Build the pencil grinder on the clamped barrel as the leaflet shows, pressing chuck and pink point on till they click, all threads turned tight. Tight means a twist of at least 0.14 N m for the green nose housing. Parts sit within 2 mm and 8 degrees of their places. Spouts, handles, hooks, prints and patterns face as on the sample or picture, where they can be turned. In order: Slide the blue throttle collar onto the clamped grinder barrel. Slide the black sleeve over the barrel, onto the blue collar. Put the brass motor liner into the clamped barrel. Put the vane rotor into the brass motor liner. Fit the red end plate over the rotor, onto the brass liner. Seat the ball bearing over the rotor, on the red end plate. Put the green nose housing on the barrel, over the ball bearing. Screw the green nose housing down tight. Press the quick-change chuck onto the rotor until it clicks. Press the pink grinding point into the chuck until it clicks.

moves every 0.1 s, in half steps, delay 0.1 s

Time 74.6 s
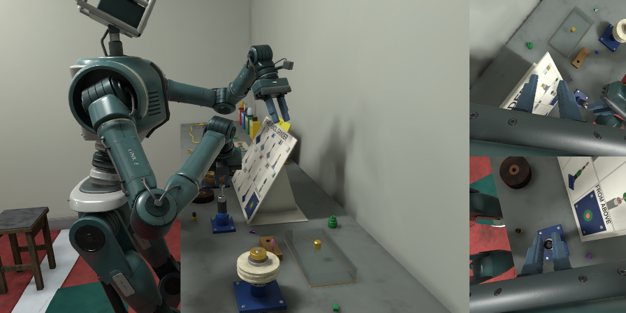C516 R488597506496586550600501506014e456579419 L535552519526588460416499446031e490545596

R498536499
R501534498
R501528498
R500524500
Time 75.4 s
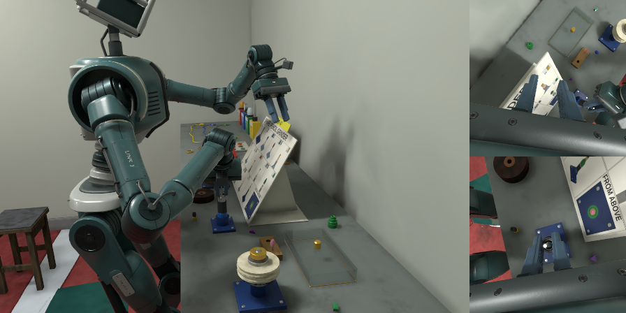C516 R488604506496586550600501506014e452580418 L535552519526588460416499446031e490545596

hold
R503506499e497506508
R503502499497500501510
R503500499498500499507
R502498501500500500500
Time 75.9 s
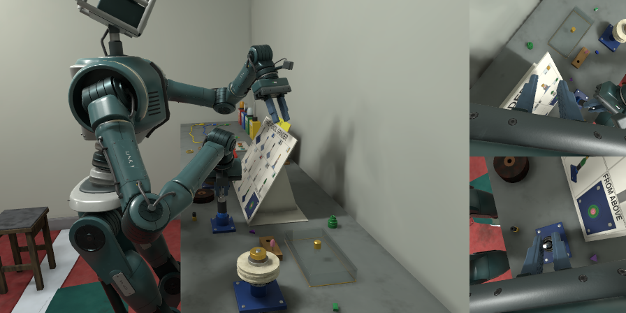C516 R488604506496587550600502506022e452581419 L535552519526588460416499446031e490545596

hold
hold
hold
R498500499494500500500
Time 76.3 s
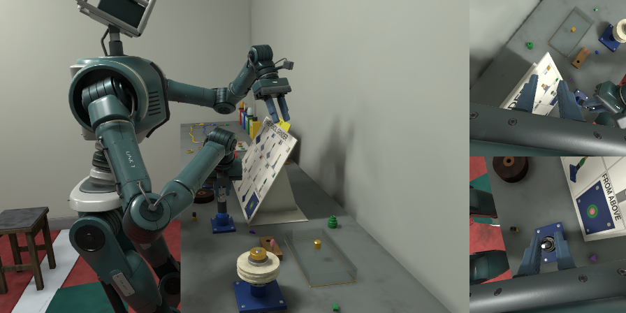C516 R488604506496587550600502506021e452581419 L535552519526588460416499446031e490545596

R499500497485500499500
R501500498477500498500
R501498496469500497500
R500496494463500497500
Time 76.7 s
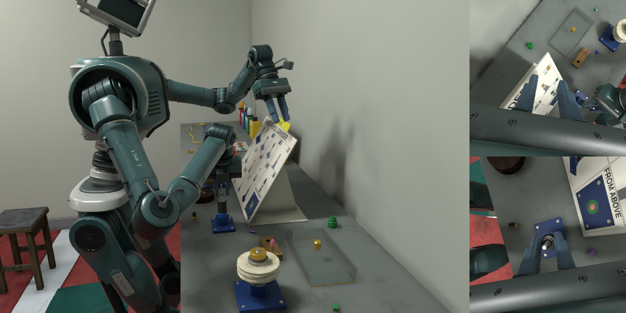C516 R488604505497594535600501506021e459580424 L535552519526588460416499446031e490545596

R500498494463500497500e566476535
R499498496463500497500e571466532
R499498496465500498500e564468536
R501500498473500499500e546474532
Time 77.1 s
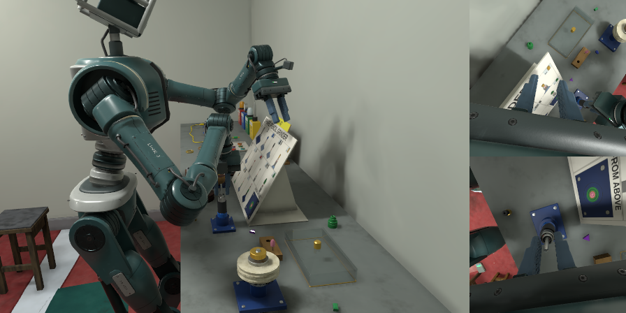C516 R488603504499600508600501505021e474575431 L535552519526588460416499446031e490545596

R501500498481500500500
hold
hold
hold
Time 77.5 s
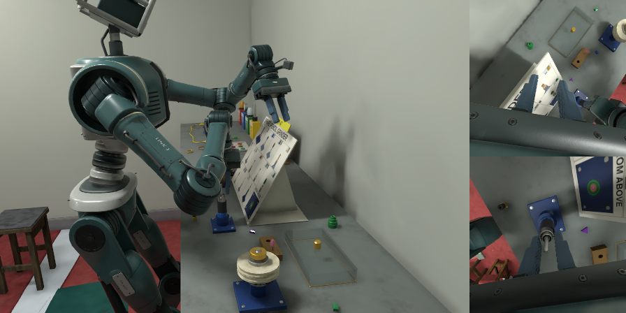C516 R488603504499600499600501505021e477573435 L535552519526588460416499446031e490545596

hold
R500500500500500500488
hold
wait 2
Re505494498
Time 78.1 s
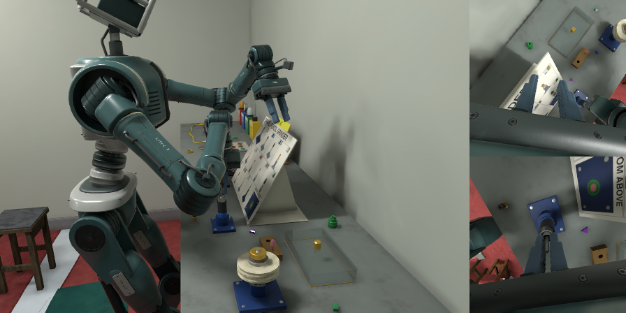C516 R488603504499600499600501505009e477573435 L535552519526588460416499446031e490545596

R500506500
R500510500e505490493
R500510500e505486491
R500514500e505488491
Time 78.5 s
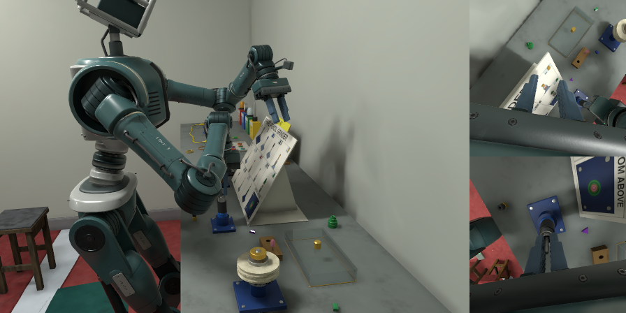C516 R488604504499600499600501505009e478570433 L535552519526588460416499446031e490545596

R501516498e503490492
R501518498e503492492
R501518498e503492492
R500520500e502492494
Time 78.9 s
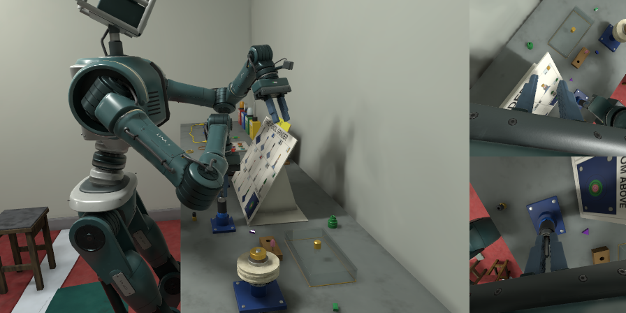C516 R488605504500600499600500505009e480568432 L535552519526588460416499446031e490545596

R500524500e502492494
R500502500e499504502
Re496512505
hold
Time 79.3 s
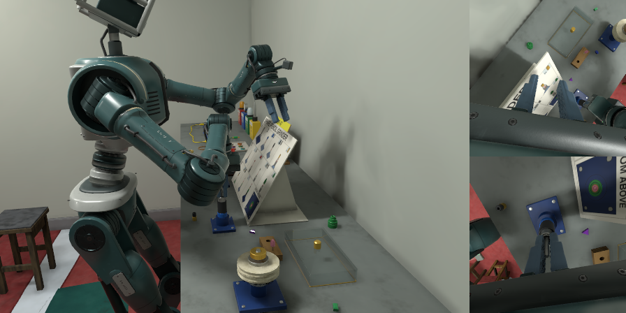C516 R488605504499600499600501505009e480568432 L535553519525588460416499446031e490546596

hold
hold
hold
R499488497e510484497
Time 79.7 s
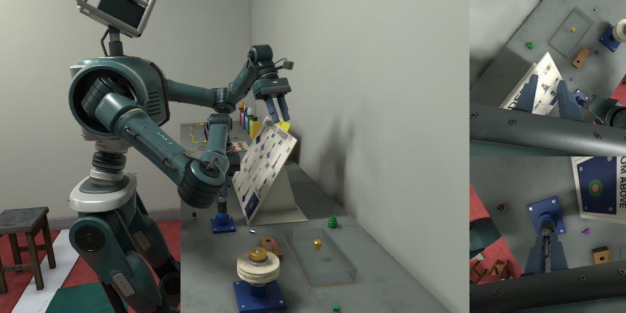C516 R488605504499600499600501505009e480568432 L535552519526588460416499446031e490545596

R499474497e519466494
R500460500e527454497
R503452499500500500540e527450497
R513448488503504499500e520440480
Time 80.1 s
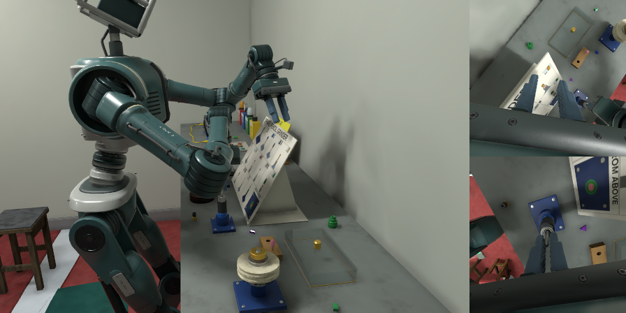C516 R488597504499600499600501505014e485559431 L535552519526588460416499446031e490545596

R530448475507512498500e508428460
R551454459511518498500e488434440
R572466447512522496500e469454432
R585482446512522496500
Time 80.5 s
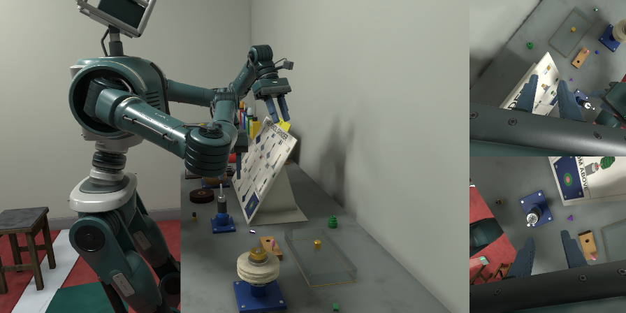C516 R498588496502600506600499493049e483546420 L535552519526588459416499446031e490545596

R595496449510520495500
R600508458510520495500
R601516466513522494500
R594520481515526493500
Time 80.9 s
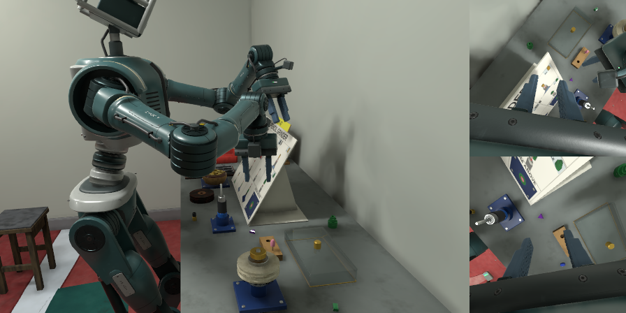C516 R520589486507599514597497477049e479545414 L535552519526588460416499446031e490545596

R582524496516530491500
R579530510516534491500
R579538516518534492500
R584546520518532492500
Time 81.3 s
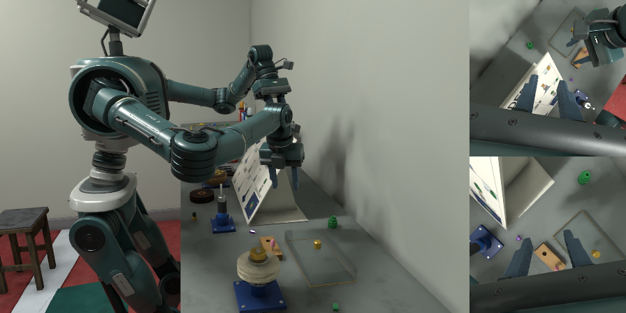C516 R538595487517596524589496454049e480549417 L535552519526588460416499446031e490545596

R585554522517532493500
R586560527515532493500
R585566529515532493500
R573564528513526492500
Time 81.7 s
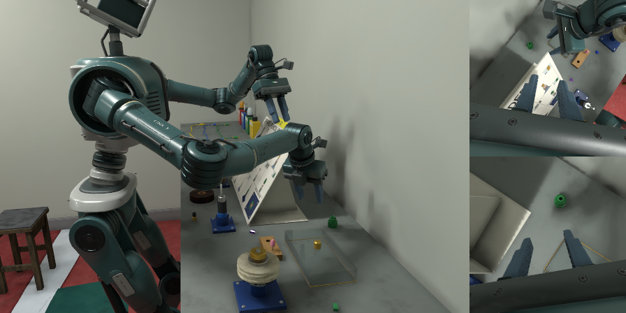C516 R556607491527592530575499434049e484556427 L535552519526588460416499446031e490545596

R559560525511518493500
R539548521506510496500
R519534518
R507518511
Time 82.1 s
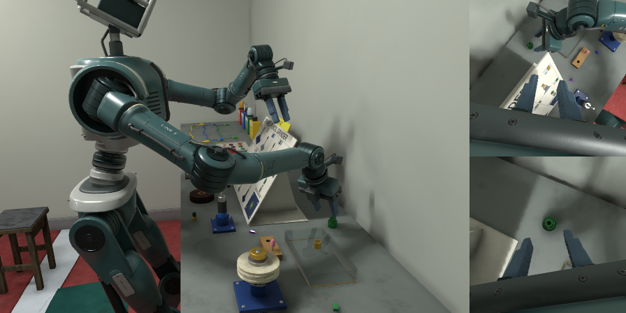C516 R566618495532589532569500428049e486561435 L535552519526588460416499446031e490545596

hold
hold
hold
R507510505
R516522508
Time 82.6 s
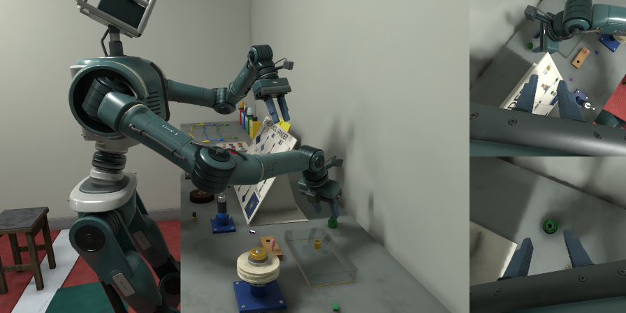C516 R566619496533589531569500428049e487561437 L535552519526588460416499446031e490545596

R521532514
R522536514
R519532513500502500500
R512526509
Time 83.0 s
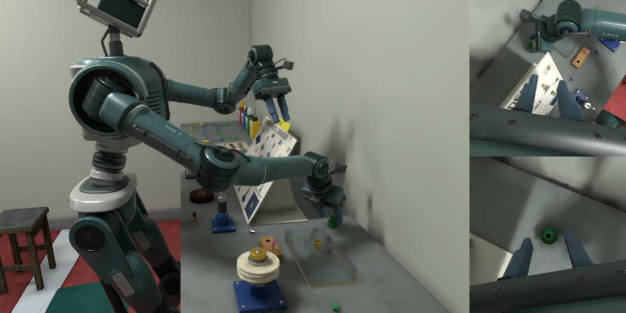C516 R570626498532589531569500428049e489563445 L535552519526588460416499446031e490545596

R505514504
hold
hold
R500500500500500500460
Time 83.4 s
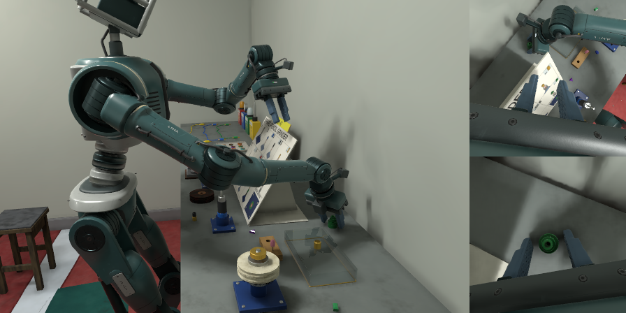C516 R571628499533589531569500427049e489563447 L535552519526588460416499446031e490545596

R500500500500500500460
R500500500500500500460
R500500500500500500466
hold
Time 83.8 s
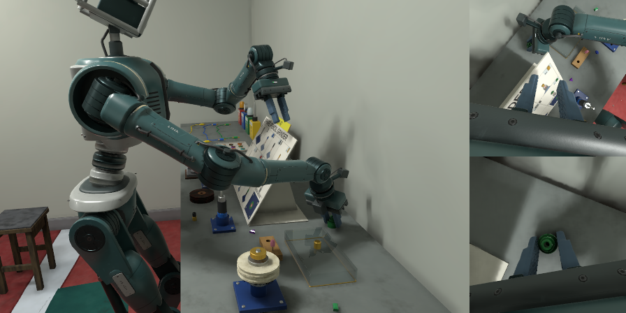C516 R571629499533589531569500427028e489563447 L535552519526588460416499446031e490545596

hold
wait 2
R500486500
R497470497500498500500
R483450489500494500500
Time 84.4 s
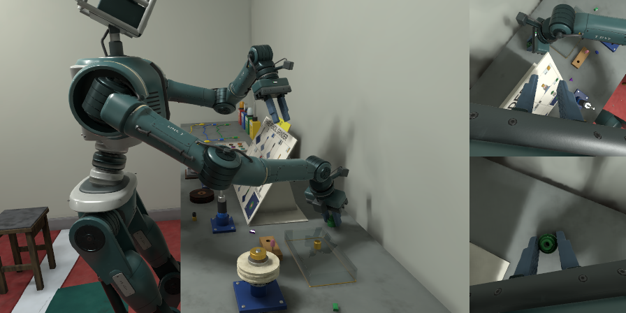C516 R571626499533589531569500428027e489562445 L535552519525588460416499446031e490545596

R465434485500488500500
R445424476500482500500
R430426470499478502500
R420432473499474502500
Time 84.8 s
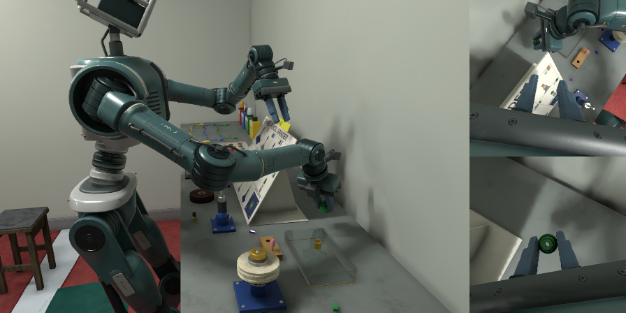C516 R560610494529589535577500436027e485558430 L535552519525588459416499446031e490545596

R414434480501472503500
R407438488501472503500
R403442493499472502500
R401448498499472502500
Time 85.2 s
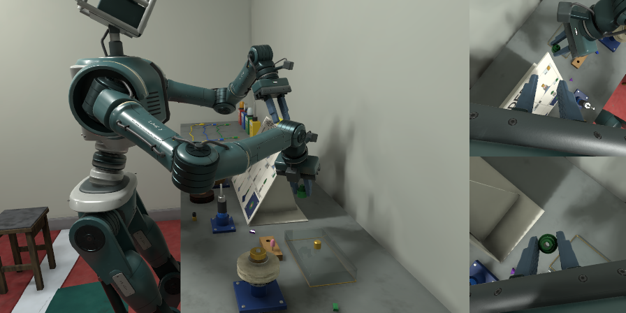C516 R541596491521589539588500453027e477553416 L535552519525588459416499446031e490545596

R401452504499470502500
R397456508501468503500
R395458509501468503500
R393464513501466503500
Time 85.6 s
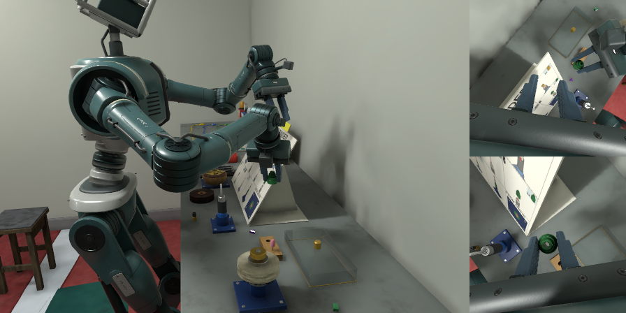C516 R519586492512589543597500474027e470548407 L535552519525588459416499446031e490545596

R391472518501464503500
R394486523502466501500
R399500527502470501500
R416520527502476501500e492506497
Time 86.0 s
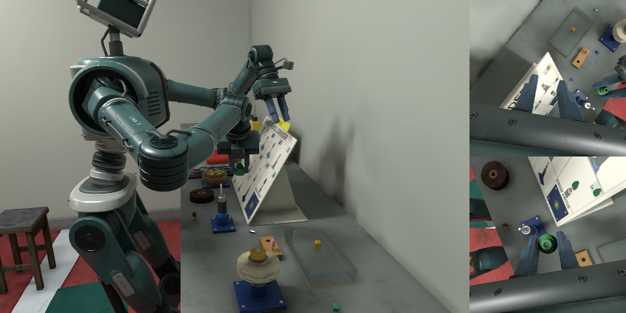C516 R496583497501589545600500498027e466547404 L535552519525588459416499446031e490545596

R441536523500484500500
R469538514499492502500
R488530509
R499518504
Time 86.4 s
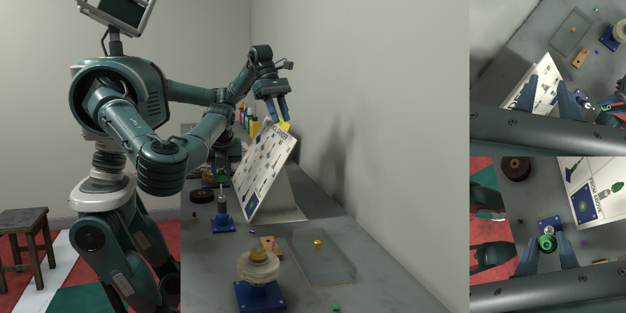C516 R488590500496589545600501506027e465550405 L535552519526588460416499446031e490545596

hold
hold
hold
R499502515501500498500
R499504527
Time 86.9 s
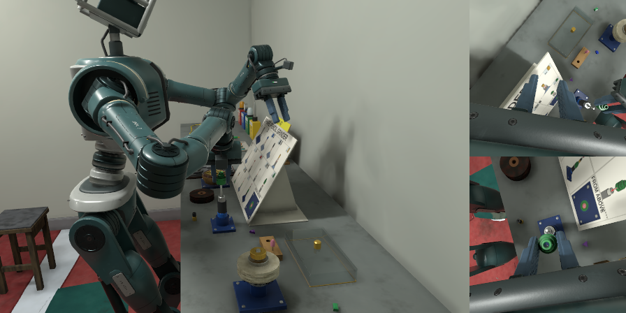C516 R488591501497589545600501506027e466551406 L535552519526588460416499446031e490545596

R497506525
R501506515
R500508506
R499512502
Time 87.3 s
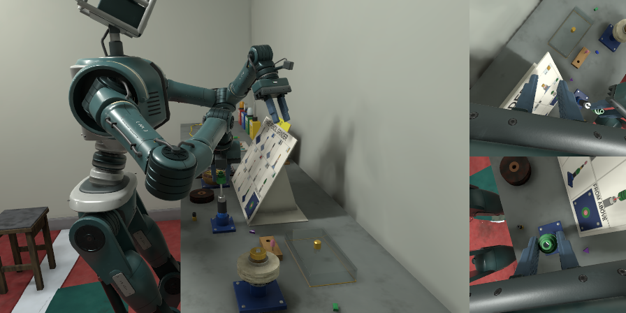C516 R488592505497589545600500506027e469553409 L535552519526588460416499446031e490545596

R499514502
R500516500
R500518500
R500518500
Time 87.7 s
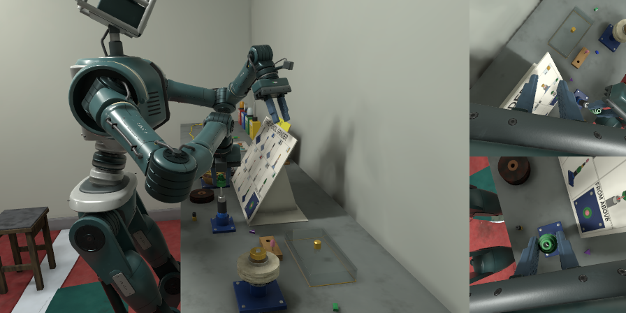C516 R488596506497589546600500506027e468555409 L535552519526588460416499446031e490545596

R500510500
hold
hold
R500512500
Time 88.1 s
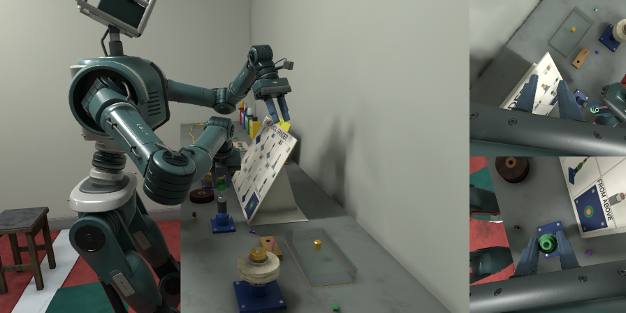C516 R488597506497589546600500506027e468555409 L535552519526588460416499446031e490545596

R500524500
R500530500
R500530500
R502526501
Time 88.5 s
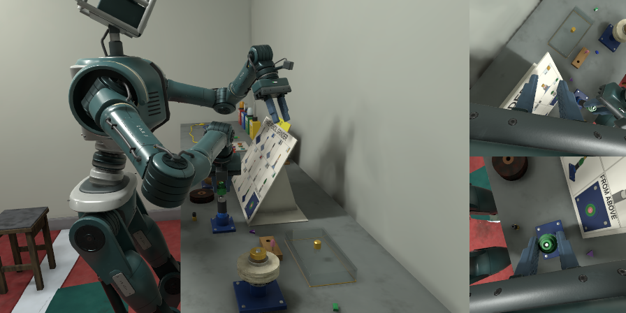C516 R488603506497589545600500506027e466558409 L535552519526588460416499446031e490545596

R500520500
hold
R503504499
hold
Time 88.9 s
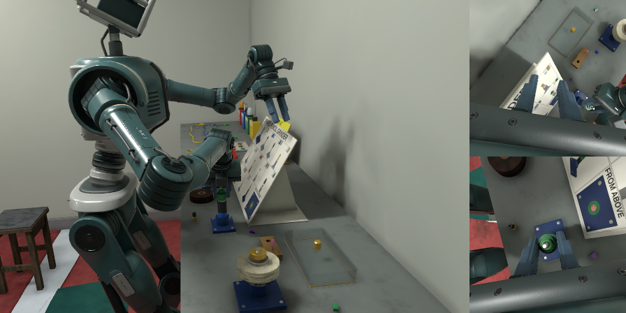C516 R487605506497589546600500506027e466558409 L535552519526588460416499446031e490545596

hold
R503502499
R503500499500500500512
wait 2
L500500500
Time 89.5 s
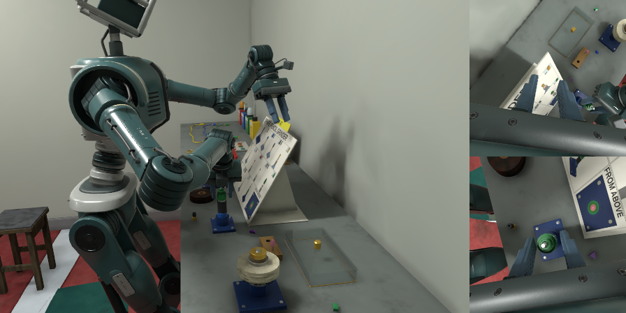C516 R488606505497589546600500506039e466558409 L535552519525588460416499446031e490545596

R499498502
hold
hold
hold
R501500498496500501500
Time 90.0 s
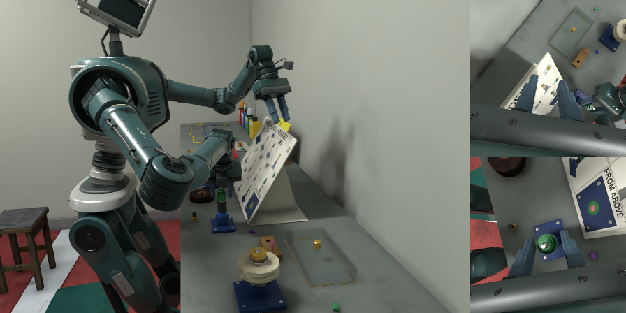C516 R488605506497589546600500506039e466558409 L535552519526588460416499446031e490545596

R501500498487500500500
R501502498477500498500
R498502499471500498500
R499502497467500499500
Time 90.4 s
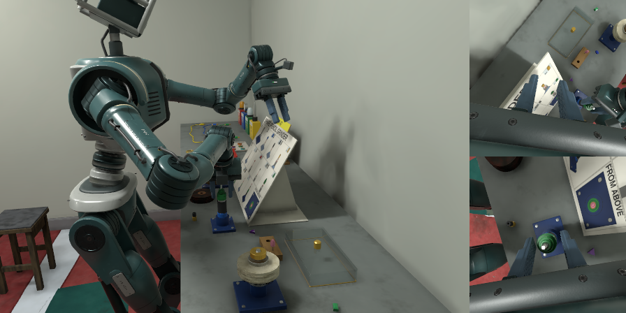C516 R488605505498594535600500506039e472559415 L535552519526588460416499446031e490545596

R501502496465500498500
R502504494465500498500
R501504496467500499500
R499504496475500499500
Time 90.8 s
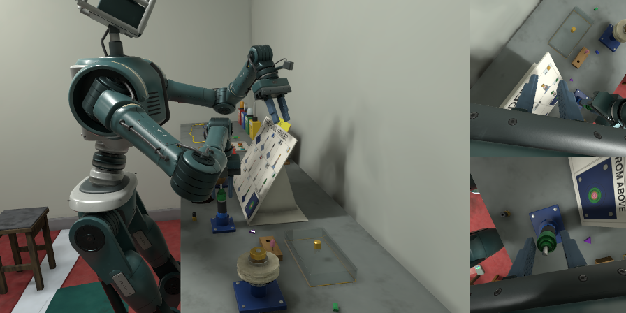C516 R488606504499600510600501506039e482559426 L535552519526588460416499446031e490545596

R501502498484500498500
R501500498
hold
hold
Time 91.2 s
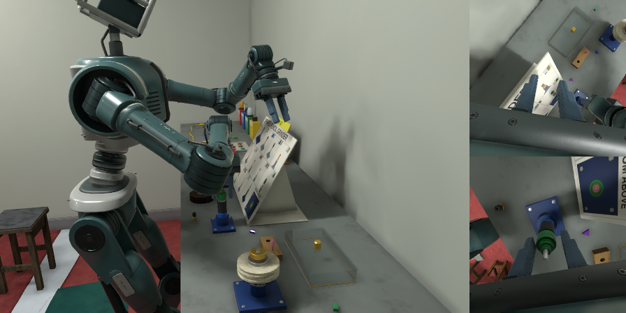C516 R488606504500600499600500506039e484559430 L535552519526588460416499446031e490545596

hold
R499502502499500502461
R499502502499508502500
R500500500500540500500
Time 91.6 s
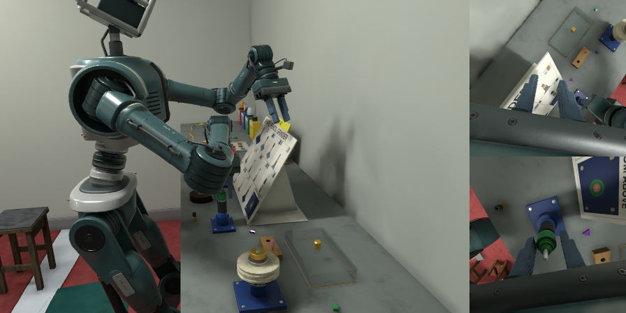C516 R488607504499600499600502503029e484560430 L535552519526588460416499446031e490545596

R503500499501576498500
R504500499499596497500
R504500499498600499500
R504500499499600497500e500500500
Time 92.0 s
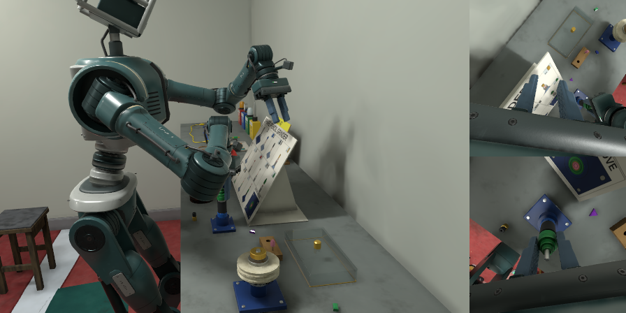C516 R487607504498600499583501444027e482564431 L535552519526588460416499446031e490545596

R504500499499600497500
R504500499498598499500e503494499
R504500499498600499500e504494499
R504500499499598497500e502498501
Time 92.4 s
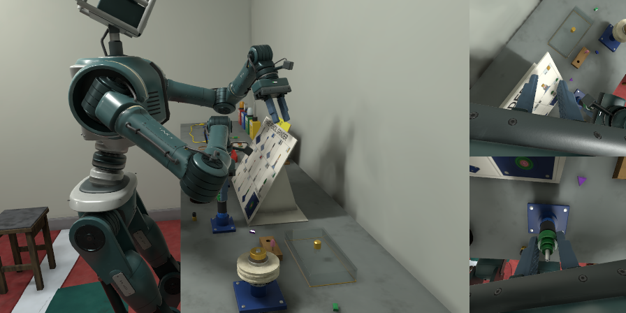C516 R487607504498600500524500403027e482563430 L535552519526588460416499446031e490545596

R504500499499600497500e503496499
R504500499498600499500
R505500498496600499500e501500503
R505500498496598499500e504496501
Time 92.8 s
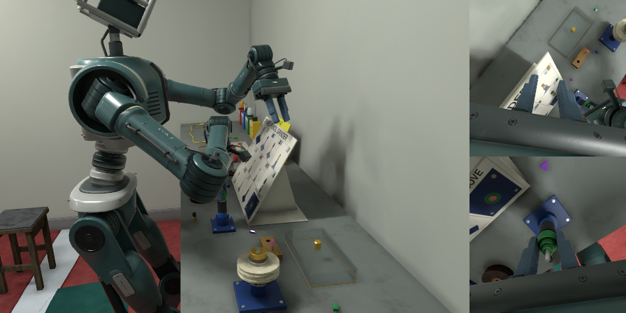C516 R487607504499600500453499412027e482563430 L535552519526588460416499446031e490545596

R505500498498600499500
R505500498498600499500
R505500498496592499500
R503500497498558499500
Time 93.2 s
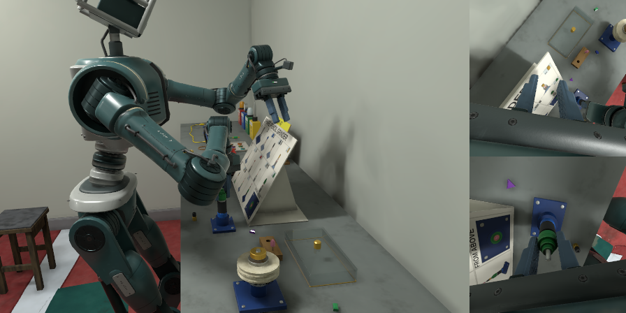C516 R487607504499600500406499465027e480567431 L535552519526588460416499446031e490546596

hold
hold
hold
R500500500500500500500
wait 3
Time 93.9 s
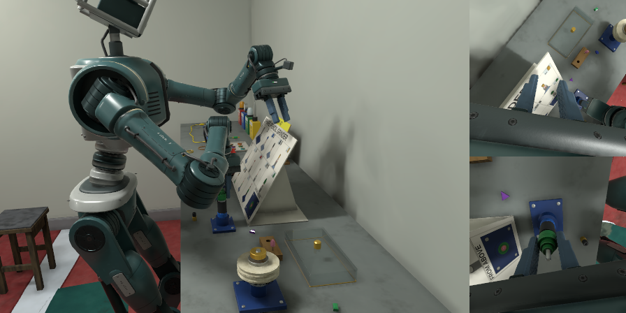C516 R487607504499600500404499474027e480568431 L535552519526588460416499446031e490545596

R500500500500500500510
R500500500500500500509
hold
hold
R501500498500484500500
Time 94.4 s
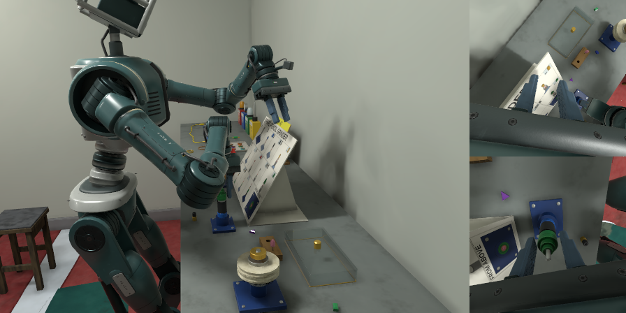C516 R487607504499600500404499474036e480568431 L535552519526588460416499446031e490546596

R503500499497442501500
R503500499499408502500
R503500499502394501500
R501500498502392501500
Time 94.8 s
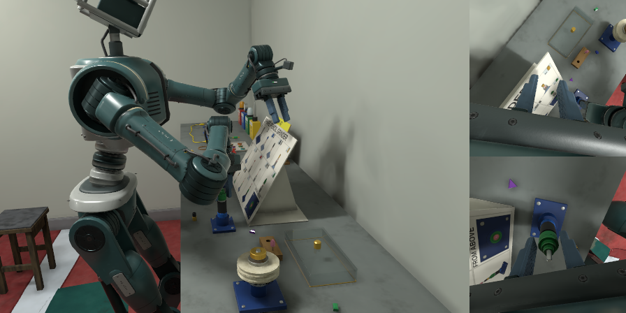C516 R488607504499600499427499432036e482563430 L535552519526588460416499446031e490546596

R500498500500392500500
R500500500500392500500
R498500499502392501500
R500500500502392501500
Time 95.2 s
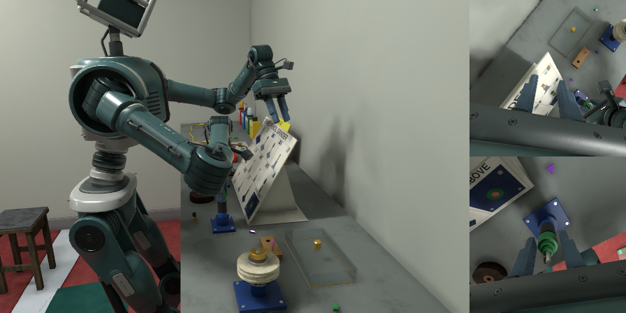C516 R488607504499600499499499400036e485558430 L535552519526588460416499446031e490546596

R500500500502390501500
R500500500502392501500e511470498
R500500500502392501500
R500500500500392500500
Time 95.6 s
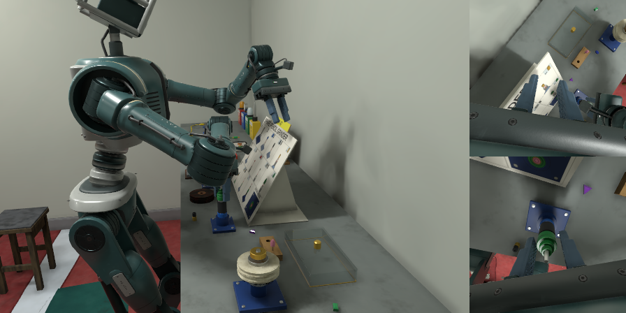C516 R488607504499600499573500431036e487552429 L535552519526588460416499446031e490545596

R500500500500392500500
R500500500502392501500
R500500500502392501500
R500500500500392500500
